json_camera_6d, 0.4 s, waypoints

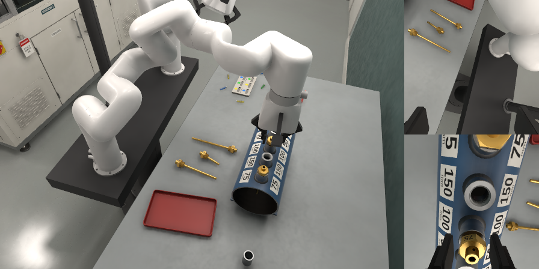R 207 7 822, 0 68 73, -97 -17 16, 40. L 24 -368 948, -37 89 27, -91 -30 -28, 89. Camera 818, 0 -68 -73
{"right": {"position": [0.207, 0.007, 0.822], "rotation": [-0.232, 0.715, -0.659, -0.973, -0.167, 0.161], "gripper": 0.040}, "left": {"position": [0.024, -0.368, 0.948], "rotation": [0.166, 0.348, -0.923, -0.914, -0.298, -0.277], "gripper": 0.089}}

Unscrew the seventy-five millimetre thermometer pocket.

{"right": {"position": [0.207, 0.007, 0.823], "rotation": [-0.932, 0.268, -0.243, -0.362, -0.683, 0.634], "gripper": 0.040}, "left": {"position": [0.024, -0.368, 0.948], "rotation": [0.166, 0.348, -0.923, -0.913, -0.298, -0.277], "gripper": 0.089}}
